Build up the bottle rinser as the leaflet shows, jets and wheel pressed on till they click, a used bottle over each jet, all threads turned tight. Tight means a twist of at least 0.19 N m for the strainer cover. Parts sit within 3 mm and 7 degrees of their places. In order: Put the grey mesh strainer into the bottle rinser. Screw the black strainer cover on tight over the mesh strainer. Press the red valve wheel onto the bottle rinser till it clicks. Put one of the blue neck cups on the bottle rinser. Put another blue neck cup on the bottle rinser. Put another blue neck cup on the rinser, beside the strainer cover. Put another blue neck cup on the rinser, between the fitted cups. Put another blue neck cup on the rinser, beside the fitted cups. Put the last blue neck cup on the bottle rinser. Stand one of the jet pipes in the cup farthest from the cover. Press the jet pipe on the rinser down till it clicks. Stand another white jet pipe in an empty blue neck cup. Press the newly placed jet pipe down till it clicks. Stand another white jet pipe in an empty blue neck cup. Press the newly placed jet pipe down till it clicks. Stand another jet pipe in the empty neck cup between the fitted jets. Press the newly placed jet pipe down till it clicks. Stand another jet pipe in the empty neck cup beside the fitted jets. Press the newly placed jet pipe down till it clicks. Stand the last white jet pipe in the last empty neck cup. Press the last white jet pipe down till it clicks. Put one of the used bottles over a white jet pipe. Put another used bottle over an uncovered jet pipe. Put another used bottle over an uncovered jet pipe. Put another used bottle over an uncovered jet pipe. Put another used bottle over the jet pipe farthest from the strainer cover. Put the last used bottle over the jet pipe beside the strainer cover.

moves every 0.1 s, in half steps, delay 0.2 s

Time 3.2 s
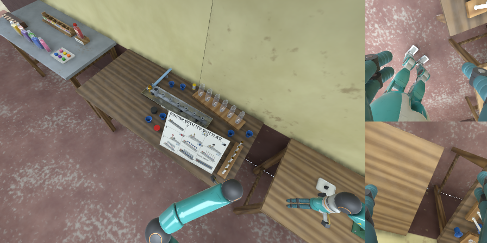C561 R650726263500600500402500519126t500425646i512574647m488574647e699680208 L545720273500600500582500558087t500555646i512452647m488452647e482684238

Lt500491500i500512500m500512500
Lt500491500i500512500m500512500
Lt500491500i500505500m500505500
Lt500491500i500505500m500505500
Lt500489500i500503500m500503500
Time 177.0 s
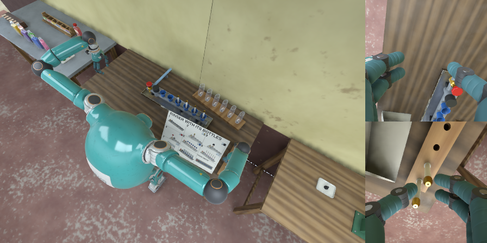C561 R580771327500600500600500491020t500481645i512517647m488518646e537683274 L370727476500600500536500593056t500537645i512464647m488464647e315681427

Rt500504500i500495500m500496500
Rt500504500i500496500m500496500
Rt500504500m500496500
Rt500502500m500499500
hold
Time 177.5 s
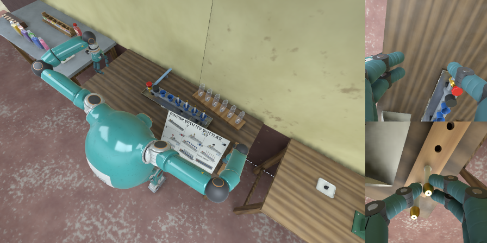C561 R580774327500600500600500492007t500487645i512511647m488512647e538684275 L370727476500600500536500593056t500537645i512464647m488464647e315681427

Rt500502499i500497499m500498499
hold
hold
hold
hold
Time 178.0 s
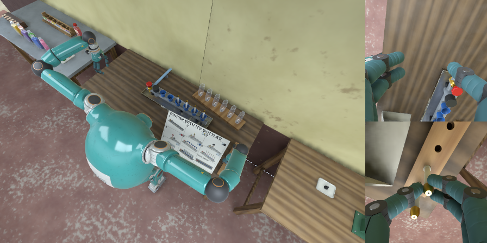C561 R580774327500600500600500492006t500488645i512510647m488512646e538684275 L370727476500600500536500593056t500537645i512464647m488464647e315681427

Ri500499500e501490507
hold
Re500486510
hold
Re500486510
hold
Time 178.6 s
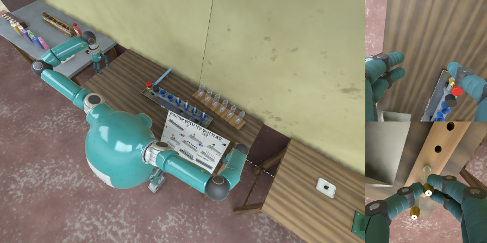C561 R580774327500600500600500492006t500488645i512510647m488512646e538681277 L370727476500600500536500593056t500537645i512464647m488464647e315680427

Re499486511
hold
Re499482514
Re497480515
Re498482517
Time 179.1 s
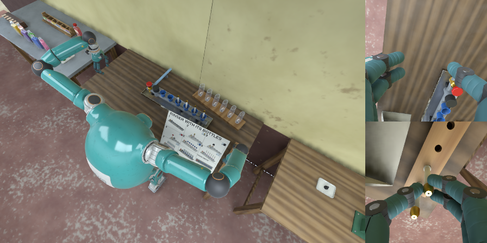C561 R580774328500600500600500492006t500488645i512510647m488512646e538677279 L370727476500600500536500593056t500537645i512464647m488464647e315680427

R500500500e498482517
Re497478518
Re499482521
Re497478525
Re497476528
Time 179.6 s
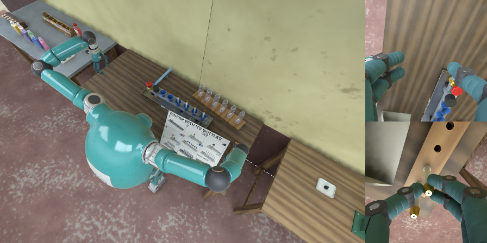C561 R580774327500600500600500492006t500488645i512510647m488512646e537672284 L370727476500600500536500593056t500537645i512464647m488464647e315680427

Re497476531
hold
hold
hold
hold
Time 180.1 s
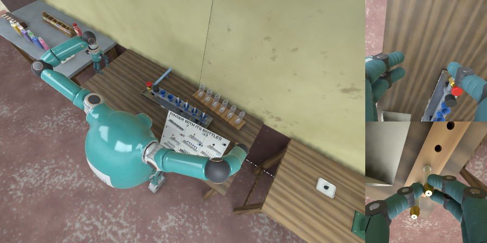C561 R580774328500600500600500492006t500488645i512510647m488512646e537668290 L370727476500600500536500593056t500537645i512464647m488464647e315680427

hold
Re501510486
Re501520473
Re503524469
Re503522475
Re501520476
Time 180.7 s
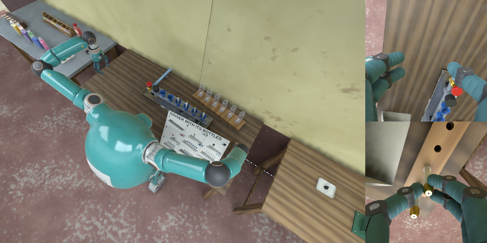C561 R580774328500600500600500492006t500488645i512510647m488512646e537671285 L370727476500600500536500593056t500537645i512464647m488464647e315681427

Re504522479
Re501518482
Re502518483
hold
Re500514487
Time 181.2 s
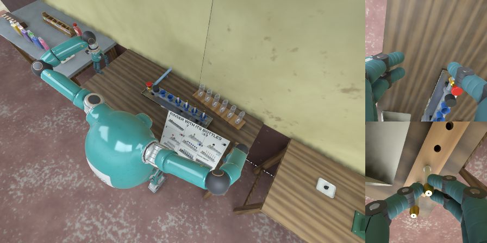C561 R580774328500600500600500492006t500488645i512510647m488512646e538677280 L370727476500600500536500593056t500537645i512464647m488464647e315681427

R500502500
Re501516489
hold
Re502514490
hold
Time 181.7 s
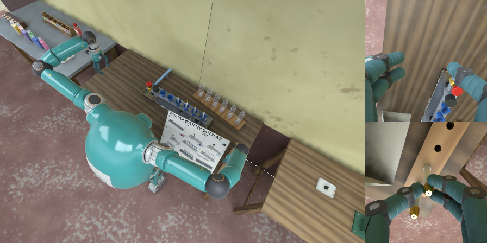C561 R580774328500600500600500492006t500488645i512510647m488512646e538680277 L370727476500600500536500593056t500537645i512464647m488464647e315681426

Ri500498499e500514490
hold
Re501514492
hold
Re501512494
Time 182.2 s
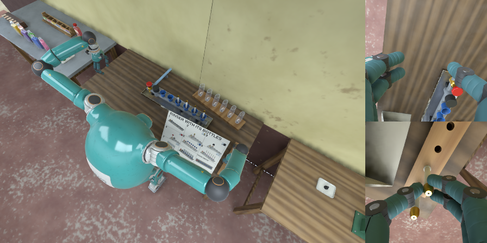C561 R580774327500600500600500492006t500488645i512509647m488512646e538683275 L370727476500600500536500593056t500537645i512464647m488464647e315681427

hold
hold
hold
hold
hold
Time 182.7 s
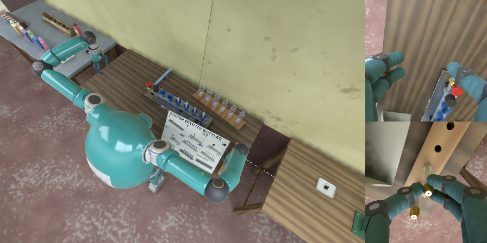C561 R580774327500600500600500492006t500488645i512509647m488512646e538685274 L370727476500600500536500593056t500537645i512464647m488464647e315681427

R500480500
R500458500
R500430503e486498483
R501410507
R505400522
R507404538498498501500
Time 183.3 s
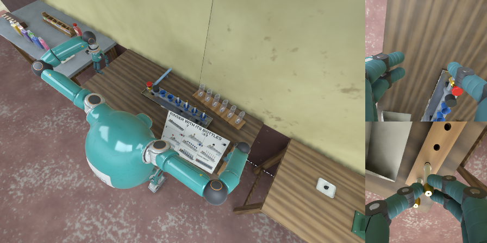C561 R580763328500600500600500492006t500488645i512509647m488512646e535684271 L370727476500600500536500593056t500537645i512464647m488464647e315680427

R510406551498496501500
R509410559500494500500
R507422569500494500500
R503436580500494500500
R497464595500492500500
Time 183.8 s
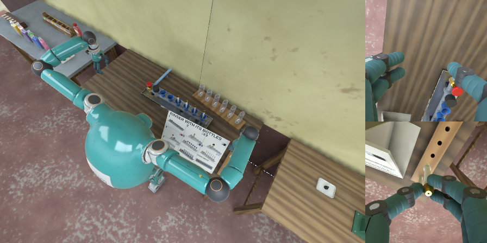C561 R582737340500600500600500495006t500488645i512509647m488512646e541684279 L370727476500600500536500593056t500537645i512464647m488464647e315680427

R489490604500490500500
R478506606500490500500
R469510602500492500500e529506577
R456510598500490500500e522500572
R445510594502490499500
